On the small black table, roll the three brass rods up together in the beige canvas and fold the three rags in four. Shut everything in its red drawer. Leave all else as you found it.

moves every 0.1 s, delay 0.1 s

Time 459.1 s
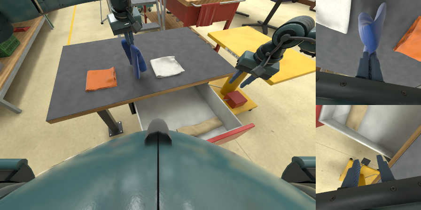C554 R583589341494599516410488542036e627526270 L471568382498595532407510464003e420517309 E500554

hold
L507497489
L514495477501500499500
L517494472e493489494
L516495472500500498500e494491495
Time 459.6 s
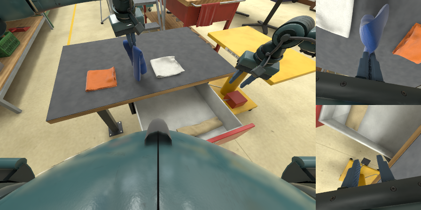C554 R583589341494599516410488542036e627526270 L475567375498594533407511464003e419515308 E500554

L516495473500501498500e495493496
L517496473e497492496
L523497472500501499500
L528499471500500499500
L530500471500500499500
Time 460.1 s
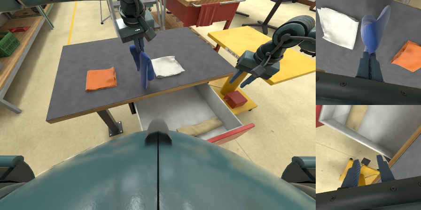C554 R583588341494599516410488542036e627526270 L485564360501594534407513465003e418510306 E500554

L530500472500501499500
L530500472501501498500
L531500471
L530500471
L530501473500500499500
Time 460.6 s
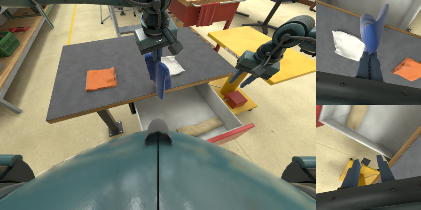C554 R583588341494599516410488542036e627526270 L501564344503594535407516466003e426507308 E500554

L529506479
L528510486500501498500
L528513490
L528513491501501499500
L528513491501501499500e526502501
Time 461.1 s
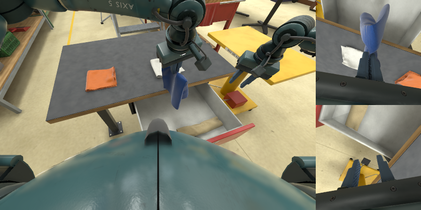C554 R583588341494599516410488542036e627526270 L517569335505594535408518466003e438507310 E500554

L528513490
L528512490501500499500
L527514491501500498500
L520520495
L512525500
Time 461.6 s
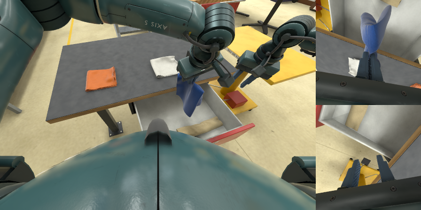C554 R583588341494599516410488542036e627526270 L532576330507593536408520467003e453510310 E500554

L508528502
L508529503
L508529503
L508528502
L508528502
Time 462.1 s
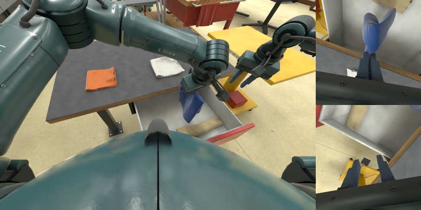C554 R583588341494599516410488542036e627526270 L537593331507593536408520467003e461520311 E500554

L507526502
L505516501500501500500
L502505500
R500500500
hold
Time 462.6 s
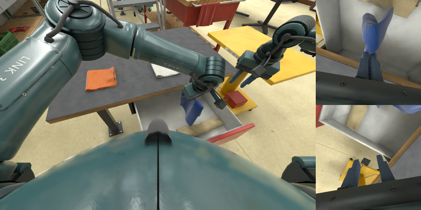C554 R583588341494599516410488542036e627526270 L539601331508593536408520467003e464525311 E500554

hold
hold
hold
hold
hold
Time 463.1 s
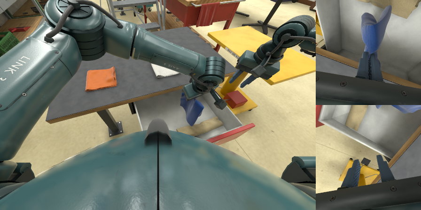C554 R583588341494599516410488542036e627526270 L539600331508593536408520467003e464525311 E500554

hold
hold
hold
hold
hold
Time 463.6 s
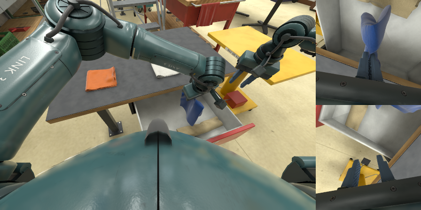C554 R583588341494599516410488542036e627526270 L539600331508593536408520467003e464525311 E500554

hold
hold
hold
hold
hold
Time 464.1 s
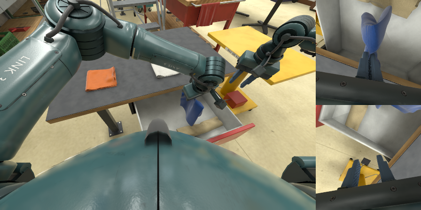C554 R583588341494599516410488542036e627526270 L539600331508593536408520467003e464525311 E500554

hold
hold
hold
hold
L498504506501500500500
L497508511
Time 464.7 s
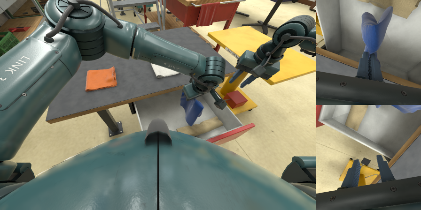C554 R583588341494599516410488542036e627526270 L539600331508593536408520467003e464525311 E500554

L496509513501500501500
L496510512
L498516509501500500500
L498521506
L497515507
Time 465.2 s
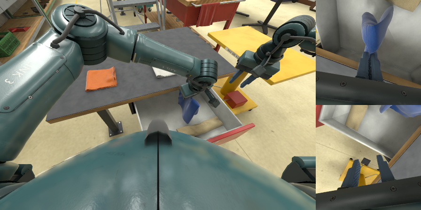C554 R583588341494599516410488542036e627526270 L537606337507593537407520468003e464528312 E500554

L497506510501500500500
L495502513
L495502513
L495503512501500501500
L496503511
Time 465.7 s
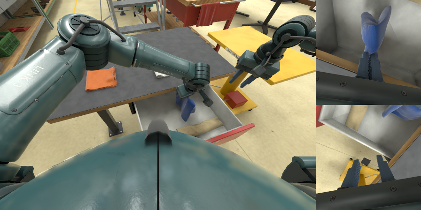C554 R583588341494599516410488542036e627526270 L535611343506592538408520468003e463532312 E500554

L494505506501502500500
L490507499500503499500
L488509496500504499500
L489509496500504499500
L488509495500503499500
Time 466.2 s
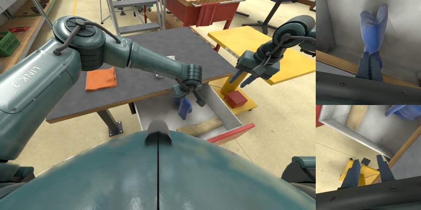C554 R583588341494599516410488542036e627526270 L531615345509592539406521472003e458533314 E500554

L485510495
L483511494501500499500
L483511494501500499500
L483514494
L482518494
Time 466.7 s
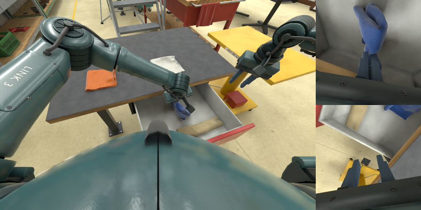C554 R583588341494599516410488542036e627526270 L523620342511591540406523474003e451534314 E500554

L482519494
L481520493
L481520494
L482520494499500502500
L482520494
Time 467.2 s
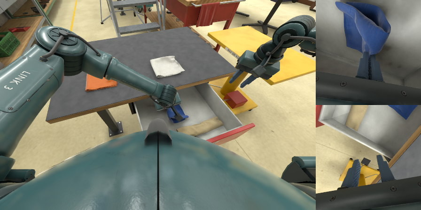C554 R583588341494599516410488542036e627526270 L513630338511591540406523474003e444538315 E500554

L483519494499499502500
L486515495499499502500
L489511496499499502500
L490510496499499502500e501501500
L491510497499499502500e502501500
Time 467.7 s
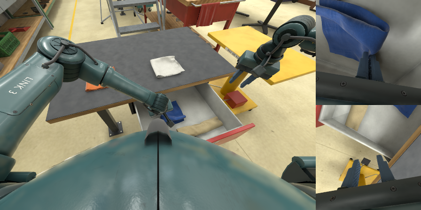C554 R583588341494599516410488542036e627526270 L504639335506592538406518472003e441543315 E500554

L491510497500500502500e497507499
L491509497500500502500e493512498
L494506498
hold
hold
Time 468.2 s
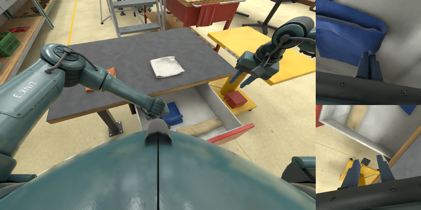C554 R583589341494599516410488542036e627526270 L501645334504593538405515471003e440547314 E500554

hold
L499500499499499502510
L498501499499499503517
L498502500499499503500
L497502500499498503510
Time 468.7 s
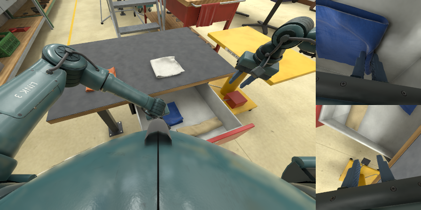C554 R583589341494599516410488542036e627526270 L500645334500593536405512470020e441547314 E500554

L497501499499498503500
L497500498499499503504
L497500499499499503500
L497498499499499503500
L498493498
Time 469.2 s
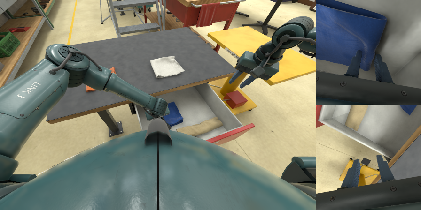C554 R583589341494599516410488542036e627526270 L498645333494594535406506467028e442547314 E500554

L499488498
L499485497
L499485497499500500500
L502482496498500500500
L506479494496500499500
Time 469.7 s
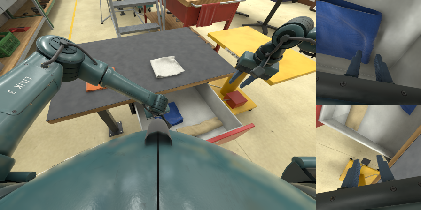C554 R583589341494599516410488542036e627526270 L498637331493594533406505467028e441541315 E500554

L507477493496500498500
L507477493495500498500
L507478493495500499500
L507479493496500499500
L504487496
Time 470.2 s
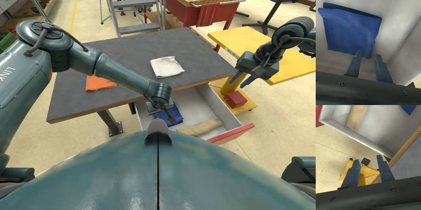C554 R583589341494599516410488542036e627526270 L502625327496597525406505467028e439534315 E500554

L501496499
hold
hold
R494499503501498500500 L497484497499500499500
R488499506502495500500 L493468494
R485498507502494499500 L492462494498500500500
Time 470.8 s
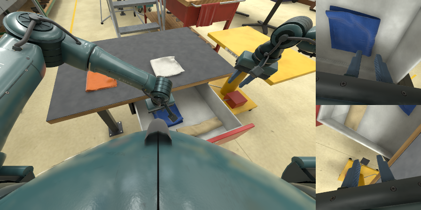C554 R581589342494598517409487539036e627525272 L501617326497597524406506467028e435529314 E500554

R485498507502495499500 L492462493498501500500
R485498507502495500500 L493462493498501499500
R484498507502495500500 L491464494e484476492
R477498511502494499500 L481473502498501500500
R469498515503493498500 L471484510497501500500
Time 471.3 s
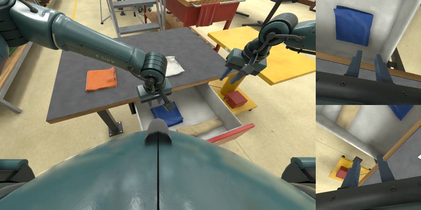C554 R571587347493598520405487529036e622524279 L494597324498598521405505469028e425516311 E500554

R464499517503492498500e479491527 L466488514
R465499517503492498500 L466489513498501499500
R465498517503492498500 L466489513497501500500
R465499516503492498500 L466489514497501500500
R465499517503492498500 L466489514498501500500
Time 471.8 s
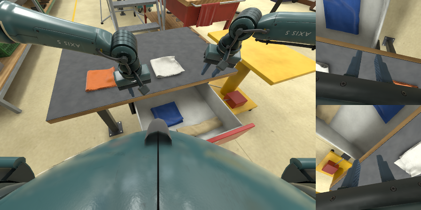C554 R552587356494597524401490514036e610520293 L476591331500599517405505470028e407515303 E500554

R465499517504492498500 L466489513498501500500
R465499516504493498500 L466489513498500499500
R466499516503493498500 L466490514498500499500e478499483
R469501516502493498500e472498517 L467496515498501500500
R473504514502494498500e473499515 L468502516498501500503
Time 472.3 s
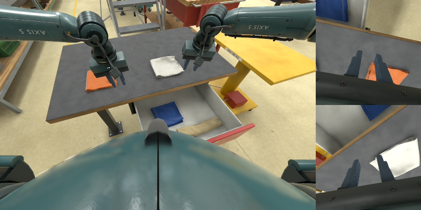C554 R535586364494596528400494501036e598520302 L460586338502599513404505471028e396515295 E500554

R475506514502495498500 L468506517
R475506514502495498500 L468507517498500500500
R475506514502495499500 L470506516498501500500
R475506513501495498500 L469506516499501499500
R475506513501495498500 L469505517499501499500
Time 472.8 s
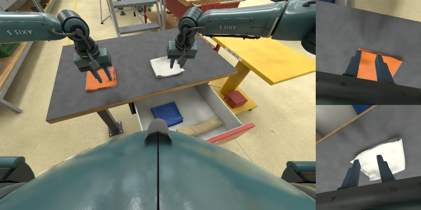C554 R521589372495595531400497491036e584521309 L443589347502599510404505472031e389519291 E500554

R474505514502495498500 L468506517
R475506514502495498500 L469506517498500500503
R475505514502495498500 L469506517498500500500
R475506513502495498500 L469505516499501500500
R475506514502495498500 L469505516499501499500e500504501
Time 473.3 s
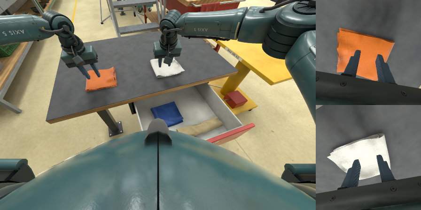C554 R507592379496594533402502481036e568525314 L426592357504600507404506473034e386523289 E500554

R476505514502496498500 L470506516e502503503
R477505513502496498500 L471505516499500500500
R485503508501497499500 L482503510
R495501502 L495501503
hold
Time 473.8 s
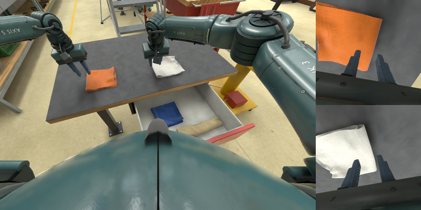C554 R497595385497594534403506475036e553530315 L413595363505600505404506474034e387526290 E500554

L500500500500500500500
hold
L500500500
R500501501 L500500500
R499507503 L500506501
R498513505 L499513501
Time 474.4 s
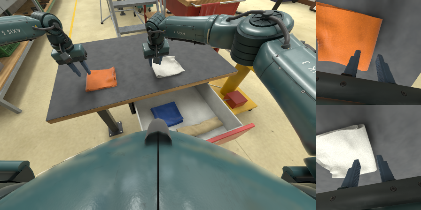C554 R497595385496594534403505475036e552530315 L413594363505600505404506474034e387526290 E500554

R498516506500499500500 L499516501
R498515506 L500515501
R499511504 L500511501
R500508502 L500508500
R500505501 L500506500
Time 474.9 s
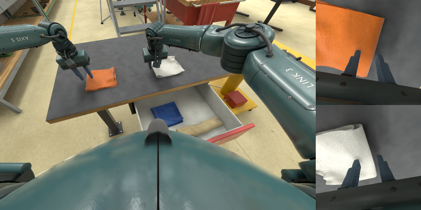C554 R496602388496594534404505474036e548536314 L412602364505600505404506474034e388529291 E500554

R499505501 L500506500
R499505501 L500506500
R500505501 L500506500
R501503501
hold
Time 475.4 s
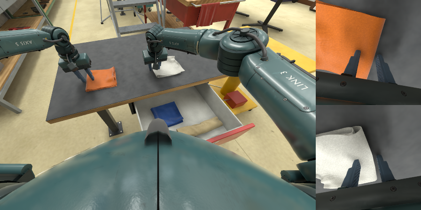C554 R496604388496594534404505474036e547538314 L412605364505600505404506474034e388530292 E500554

R500502500
hold
R501502500500500500495 L500501500500500500497
L501501500
R503502501500500500491 L502501501500500500496
R503502501500500499500 L502501501
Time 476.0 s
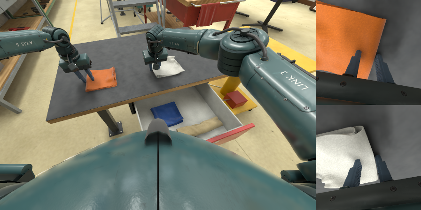C554 R496604388496594535404506474027e547538315 L413605364505600505404507474027e388530292 E500554

R503503501500500499494 L502501501500500499494
R503503501 L503501501
R502503501500501500496 L502501501500500500496
R503503501 L502501501
R503503501500500499496 L502501501500500499497
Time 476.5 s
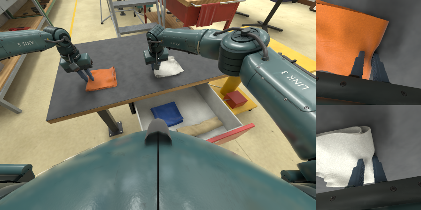C554 R497604389497593535404507475019e548538315 L414605365506600506404507474018e389531293 E500554

R504503501 L502501501
R503503501499500499496 L502501501500500499497
L502501501
R502503500500501500493 L502501501500500500495
R503503500500501500493 L502501501
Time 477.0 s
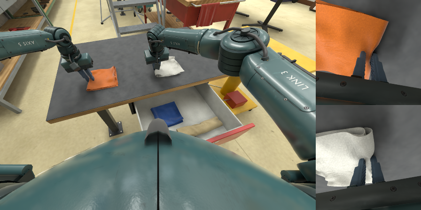C554 R499604389499593535404508475009e548537315 L415604365507600506404509474008e389531293 E500554

L502503500500501500497
R502503501 L502503501
hold
R502503501 L501506499
L501506499499500500497
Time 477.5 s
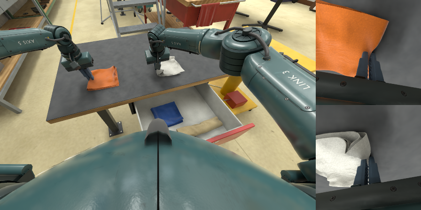C554 R499604389499593535403508475004e548537315 L416604366508600506404509475005e389530293 E500554

hold
hold
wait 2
R502497501 L500499499
R503491501499499500500 L501492499499499501500
R503486501500499501500 L502486500500499502500
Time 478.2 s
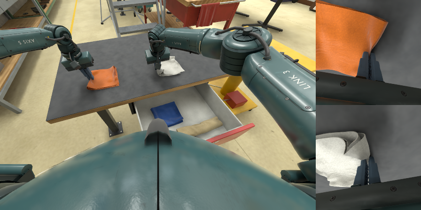C554 R500603389499594535403508475004e549536315 L416603365508600506404509474003e389530293 E500554

R504483501 L504482501
R506481502500500501500 L506480502
R509479502 L508478502
R511478503 L510476502e505487503
R511477503 L511476502499500500500
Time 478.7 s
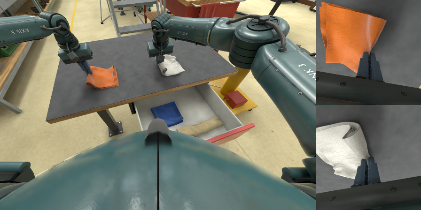C554 R503595390497594535404507474003e553532315 L419594366506600506404507474003e390526293 E500554

R511478503 L509477502
R512477502 L509477502
R513476501500500499500 L511476500
R514474499 L511474498
R514474498500500499500 L511474497
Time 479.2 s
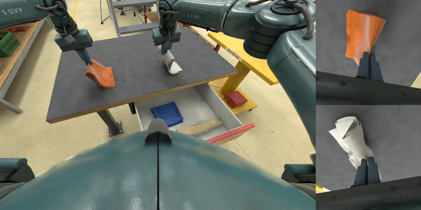C554 R510581391498594535404507474003e560524314 L425579366506600505404507474003e393519294 E500554

R515473498500501498500 L511473497
R515473498 L512473497
R514475498501500499500 L511475497
R509486499 L507485498
R503495500 L502495500
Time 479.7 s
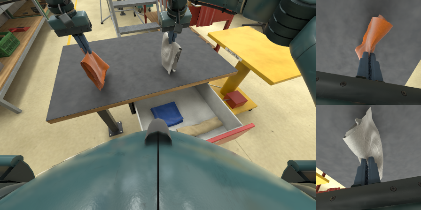C554 R517568390500593536404509475003e565517313 L430566365506600505404507474003e395514294 E500554

hold
hold
hold
hold
hold
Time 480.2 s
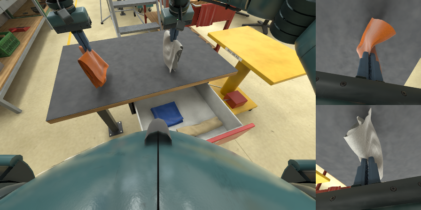C554 R518566390500593536404510475003e565517312 L431565365506600505404507474003e395514294 E500554

hold
hold
hold
hold
hold
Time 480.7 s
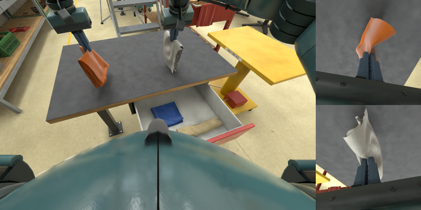C554 R518566390500593536404510475003e565517312 L431565365506600505404507474003e395514294 E500554

hold
hold
hold
hold
hold
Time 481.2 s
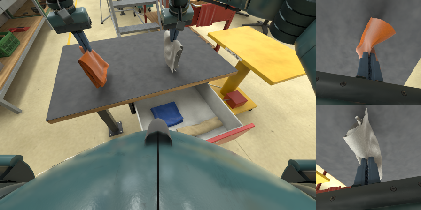C554 R518566390500593536404510475003e565517312 L431565365506600505404507474003e395514294 E500554

hold
hold
hold
hold
hold
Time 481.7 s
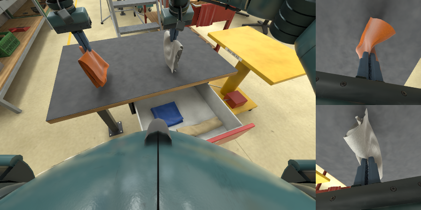C554 R518566390500593536404510475003e565517312 L431565365506600505404507474003e395514294 E500554

hold
hold
hold
hold
hold
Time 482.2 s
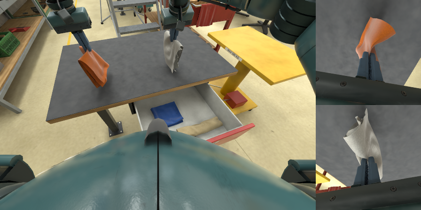C554 R518566390500593536404510475003e565517312 L431565365506600505404507474003e395514294 E500554

R505499495 L504497495500493500500e499494497
R510498489500501499500 L508494490500485500500e498491495
R513497486 L510492488500483500500
R513497486 L509493488499482499500
R513497487e519491493 L509493489498482499500
